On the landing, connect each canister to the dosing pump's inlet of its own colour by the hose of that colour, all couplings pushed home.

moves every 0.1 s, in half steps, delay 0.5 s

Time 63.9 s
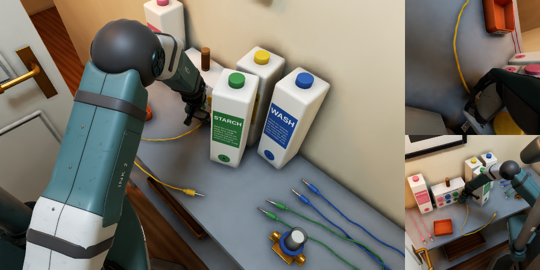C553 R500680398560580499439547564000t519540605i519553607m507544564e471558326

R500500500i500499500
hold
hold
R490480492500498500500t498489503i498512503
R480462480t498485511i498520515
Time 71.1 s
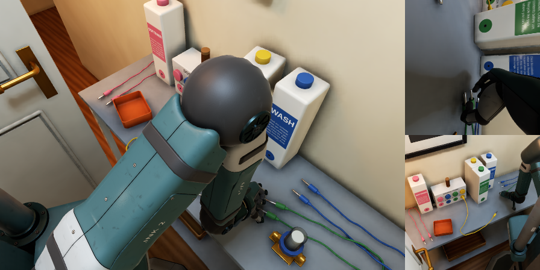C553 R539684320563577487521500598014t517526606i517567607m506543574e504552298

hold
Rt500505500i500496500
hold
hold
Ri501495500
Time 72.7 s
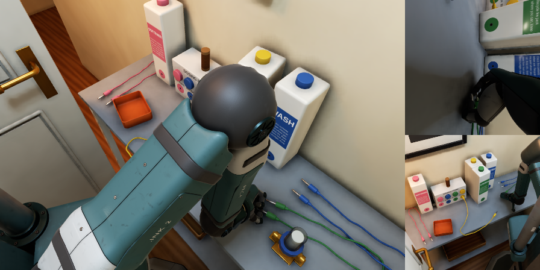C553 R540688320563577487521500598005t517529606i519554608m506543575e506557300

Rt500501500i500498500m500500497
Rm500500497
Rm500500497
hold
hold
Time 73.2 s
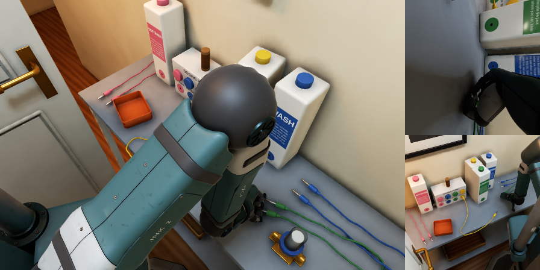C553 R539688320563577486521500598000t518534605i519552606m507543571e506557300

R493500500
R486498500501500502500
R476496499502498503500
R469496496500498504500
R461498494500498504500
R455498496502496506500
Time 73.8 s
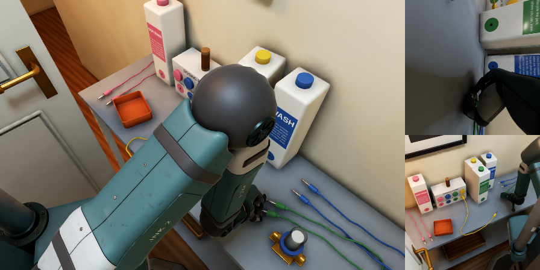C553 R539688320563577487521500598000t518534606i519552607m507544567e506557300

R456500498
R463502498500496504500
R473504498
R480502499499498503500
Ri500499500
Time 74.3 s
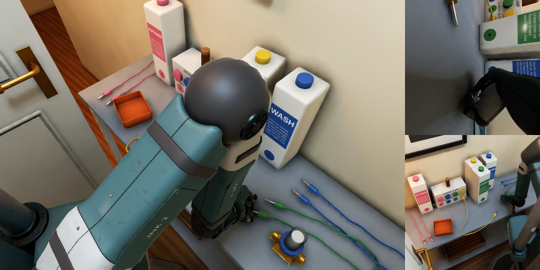C553 R531687319560579488519500598000t518534606i519552608m507544567e504555302

R497500499t500499500i500501500
Rt500496500i500503500
Rt500494500i500505500
Rt499488500i498517499m500500502
Rt499492501i498515500m500500505
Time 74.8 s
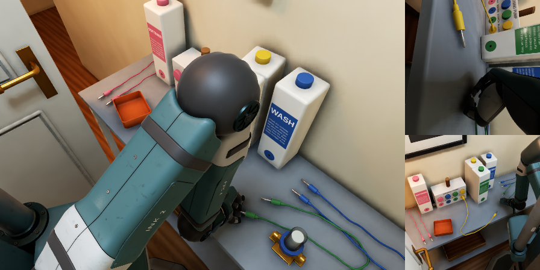C553 R523688319558581490517500599000t518534606i519552608m507544567e502556305

Rt499497500i498510500m500500506
Rt500501500
hold
hold
Rm500500501
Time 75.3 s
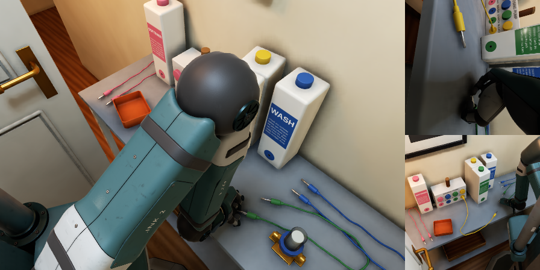C553 R523688319558581490517500599013t517525606i518563608m507543568e502556305

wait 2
R500484500501502502500
R504466502502504506500t499496500i499504500
R512456504503512515500
R520456506504522524500
R530466509504532533500
R535478511505538537500
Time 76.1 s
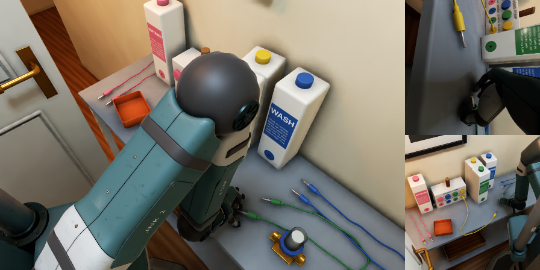C553 R523687319558581490517500599016t517525606i517569608m507543574e502556305

R538492511504542540500
R541500512504546540500
R540504510504550540500
R540506507502552539500
R538506507501552538500
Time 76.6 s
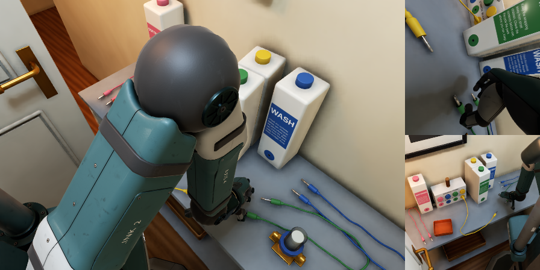C553 R528678320538591484535502594022t516521606i516573608m507543574e494541295

R535504506499552536500
R531502504500554533500
R529500500499554532500
R527498497496556531500
R524494496495556529500
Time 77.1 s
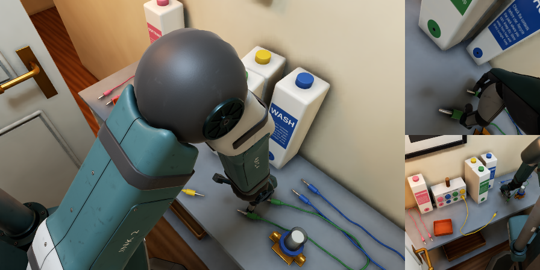C553 R535679323499598480565516574022t516521606i516573608m507543574e495540291

R521492496494556528500
R517490494493556526500
R515490493490558525500
R514490496487558525500
R511492498485556524500
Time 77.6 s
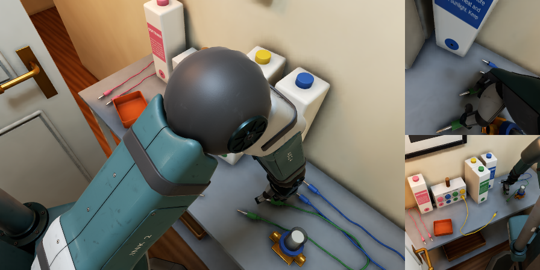C553 R542679324461592490585540535022t516521606i516573608m507543574e501544291

R509492499484556522500
R507492503480556520500
R504492507475554521500
R501496509473552520500
R498496508470552520500
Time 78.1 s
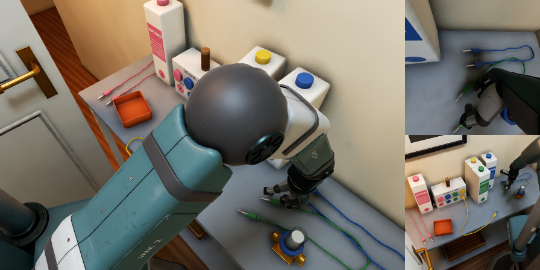C553 R546676324439578512576562482022t516521606i516573608m507543574e505548290

R495496508466550517500
R493496507463550517500
R487496506461548513500
R483496504460544512500
R481496500460538509500
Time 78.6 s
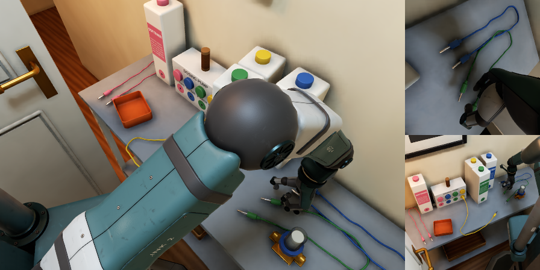C553 R547674325435571528543565437022t516521606i516573608m507543574e510555293

R481498500461534506500
R483500499464530504500
R486502497468526502500
R492506498471522502500
R494510499475518502500
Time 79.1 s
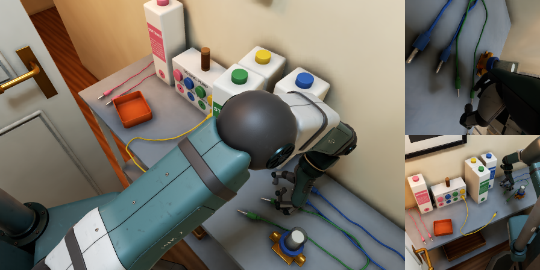C553 R544672327439573531502540408022t516521606i516573608m507543574e513564298

R501514497479516501500
R506518494483514499500
R509520496490510499500
R511518498496506500500
R508512497
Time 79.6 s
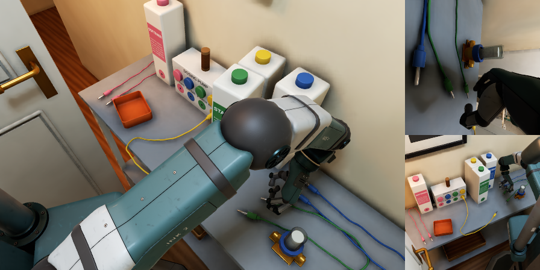C553 R541673326444580522477510403022t516521606i516573608m507543574e515572302

hold
hold
R498498501500500500500
hold
hold
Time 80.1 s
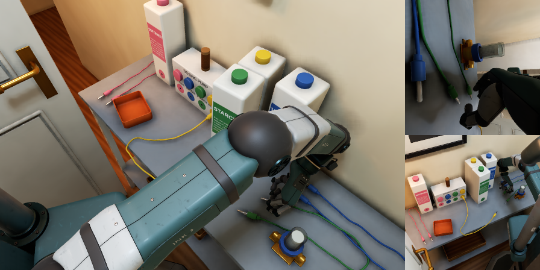C553 R542678326446582518468500405022t516521606i516573608m507543574e517580304

hold
R511506502
R519516507
R519526507500502500500
R514532503
R507532500
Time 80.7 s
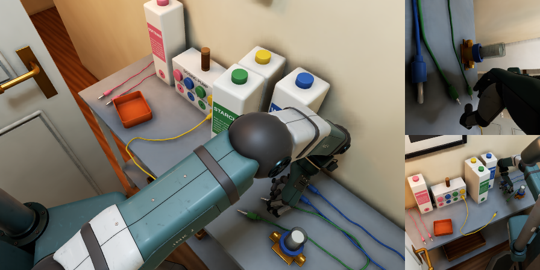C553 R542678325446582518468500405022t516521606i516573608m507543574e517581304

R502530499
R500522500
R500516500t501505500i501495500
hold
Ri501495500
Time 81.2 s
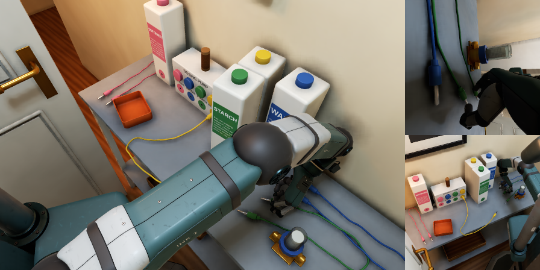C553 R546683327446582518468499405022t516521606i516573608m507543574e519588304

Ri500495500
Rt500501500i500495500
Rt500502500i500495500
Rt500503500i501495500
Rt500504500i500495500
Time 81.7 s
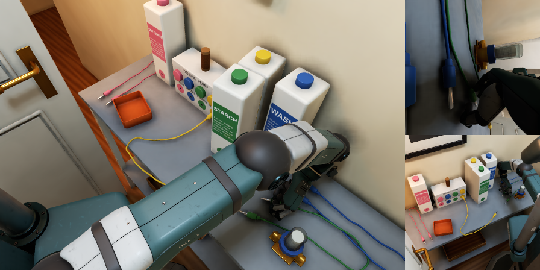C553 R546688327446582518467500405017t517524607i517569608m507543574e520593304

Rt501504500i501495500
Rt501504500i501495500
Rt500504500i501495500
Rt500504498i501495497m500500499
Rt501510494i502489493m500500497
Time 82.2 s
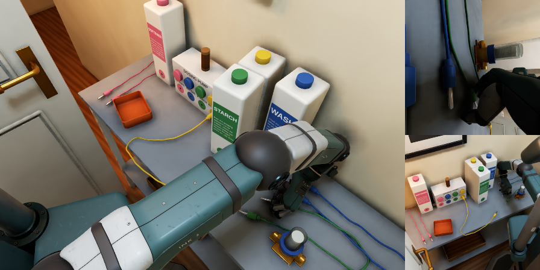C553 R546688327446582518467500405010t517527607i518562608m507543574e520593304

Rt502517490i504483488
R500500500498502497500t501513493i502486491m500500497
R500500500493514481500t500508495i502490493m500500497
R500500500486528466500t500505497i501492495m500500497
R498500501480538458500t500507497i500490494m500500497
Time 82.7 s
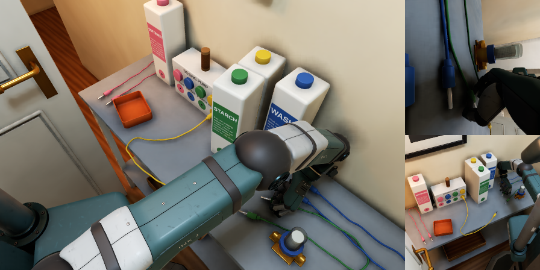C553 R546688327446582518467500405004t518531607i519558609m507543574e520592304

R498498501478542459500t500505497i501491495m500500497
R498498501479538468500m500500497
R500500500483530478500m500500497
R500502500490518488500m500500497
hold
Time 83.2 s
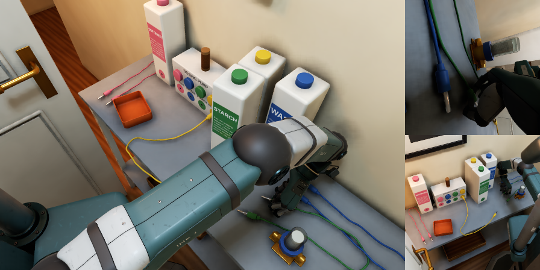C553 R547688327458589518458499409003t518533606i519558608m507544569e519587304

hold
R499488498m500501499
R497476495503498501500
R495464492508492502500
R491456489511488502500
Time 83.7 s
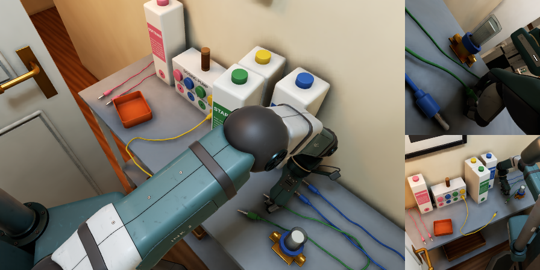C553 R548688327488599511433500425002t518533606i518559608m507544565e516579305

R485456488517480504500
R481460489522472505500i502490494
R478468488526466507500t501507496i503488492
R477474491529460508500t501509495i503486491
R474480493532454505500t501511494i502485490
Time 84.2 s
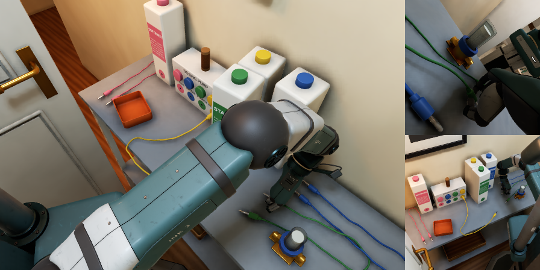C553 R547685326488599512434501425003t518533606i518559608m507545563e515574304

R472486494534448504500t501513494i500483489
R471490495534446504500t501514492i502482487
R473494496533444503500t502514492
R473498498532442501500
R473500498530442502500
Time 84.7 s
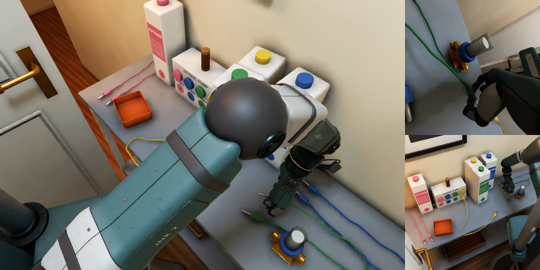C553 R542674324477593528457516411002t518534605i522558608m507545563e509559299

R472500501527442502500
R473502503526440500500t501512494i503484489
R474502505525440498500t500509496i502487492m500501499
R475502506523440499500t500504498i502490494
R477502508521438499500t499503498i501491494
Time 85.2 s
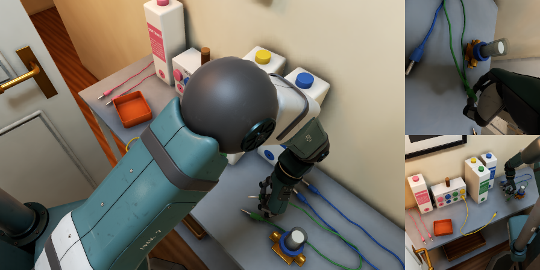C553 R534672323457581539501544410002t518534605i519558608m507545563e504549294

R478500510519438497500
R475500509519438497500
R476502511517438496500
R477502512515438497500
R477500512514436496500
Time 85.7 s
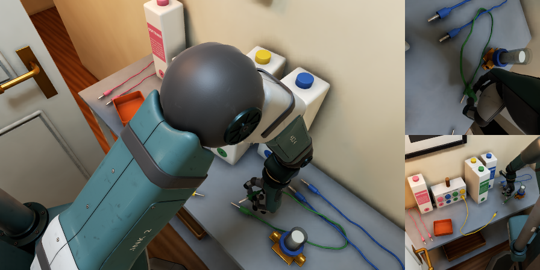C553 R526672323438573528545562436003t519534606i520558608m507545562e499544293

R475500513514436496500
R476500515511436495500
R476502515509436496500
R479500516509440496500
R485500510505462497500
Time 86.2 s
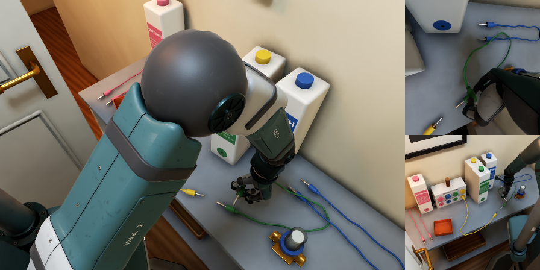C553 R519672325431572502571568481003t519533606i518559608m507546562e495542294

hold
hold
hold
hold
R500500500502500499500
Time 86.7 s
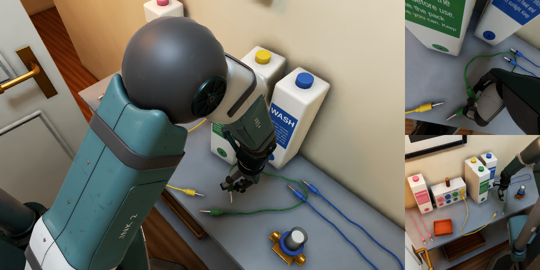C553 R513673328442576471570565530003t519533606i518559608m507546562e490540297

hold
R495500503502486499500
R486500511505460497500
R478500517507442496500
R474500519507436496500
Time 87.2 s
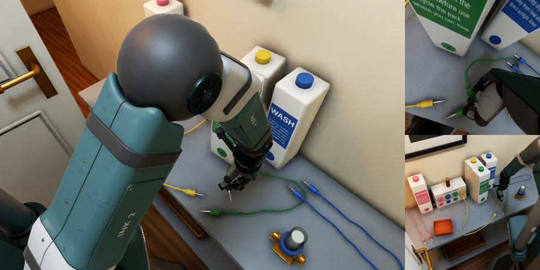C553 R513673329444577469568564535003t519533606i518559608m507546562e490540297

R474500519506436494500
R474502519507436493500
R475502521506436494500
R474500522506436494500
R474500522505436492500
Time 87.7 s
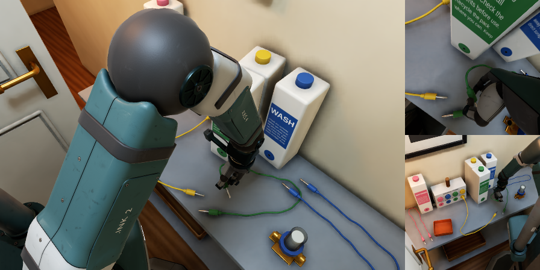C553 R510673331457579457556561557003t519533606i518559608m507546562e488540299

R474502519505436492500
R474504519505436492500
R475504521505436492500
R474502522503436491500
R473504520502436492500
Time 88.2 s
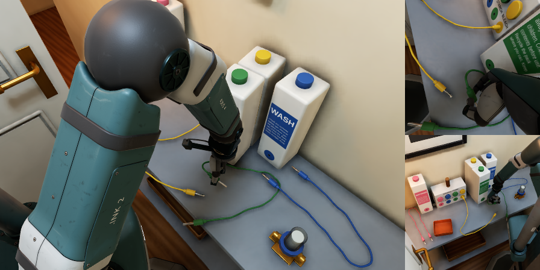C553 R505674336492584446517555582003t519533606i518559608m507546562e482539302

R474506519502440492500
R477506520503444491500
R479506519503448491500
R480506517502452492500
R483508518502456492500
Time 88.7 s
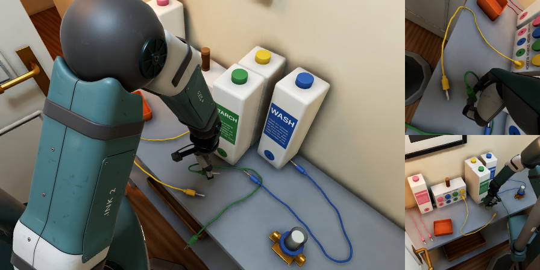C553 R500674342529584455472553580003t519533606i518559608m507546562e476538305

R483508518503460493500
R485508517503466493500
R486508516501470494500
R489508516501474494500
R489510516502480496500
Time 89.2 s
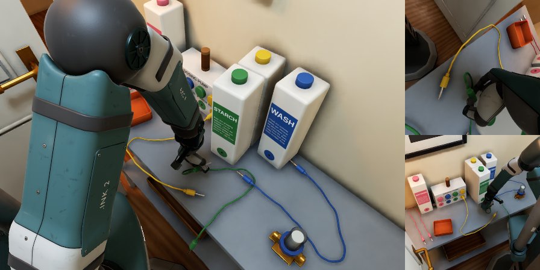C553 R495676347553581477441555560003t519533606i518559608m507546562e471538307

R491510515501486497500
R494510516501490497500t498503499i502490494
R496508512500494500500
R498504504500498500500
hold
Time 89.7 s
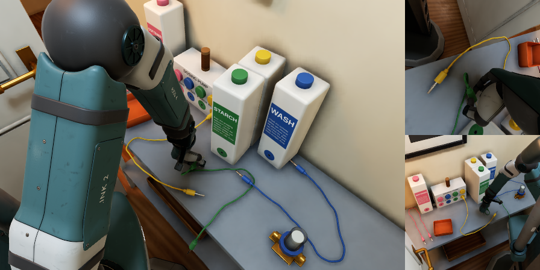C553 R492678353562578495430558542003t519533606i518559608m507546562e469540310

hold
hold
hold
R508500497502502499500
R518500495503504498500
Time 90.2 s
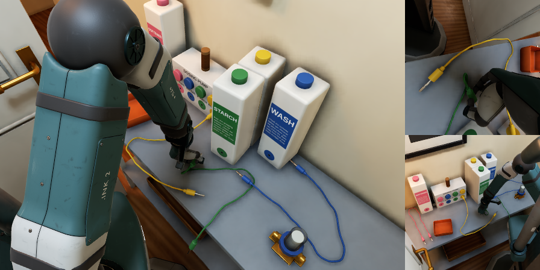C553 R491680355563577499428559537004t518533606i518558608m507546562e468542313

R528500492506506498500
R534498490508506497500
R531498489507506496500
R531498492507506496500
R527500494505504497500
R524500496505504497500
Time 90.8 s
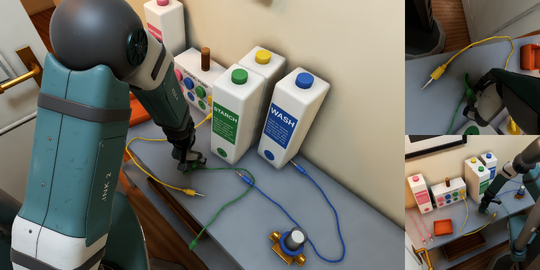C553 R494680355564577500429559540004t517533606i518558608m507546562e469542312

R517500501
R514500503502502499500
R510500505
R508500505
hold
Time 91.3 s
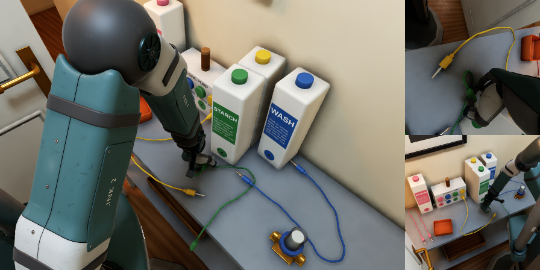C553 R501680353566575501433558546004t517533606i518558608m507546562e473541311

R501498502
hold
hold
hold
hold
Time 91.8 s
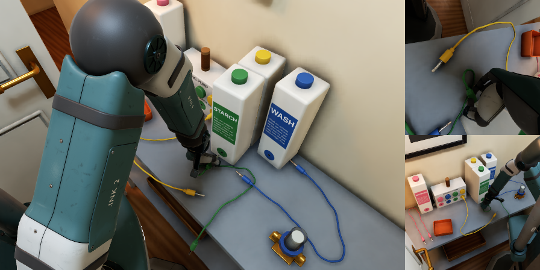C553 R504680354567575501434558548004t517533606i518558608m507546562e474542311

hold
R503500505
R507500507500498500500
R508500509
R508500509
R507500510500500500500
R504500507
R505500504
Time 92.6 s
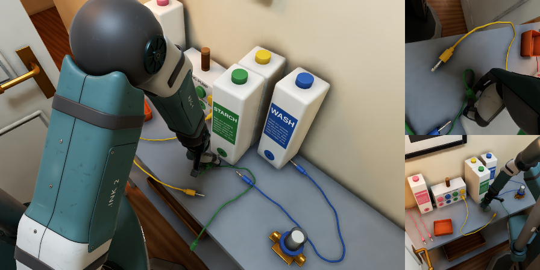C553 R504680355567574501434558548004t517533606i518558608m507546562e475542311

R505500504t500504497
hold
hold
hold
R501500502t499505497m500500501
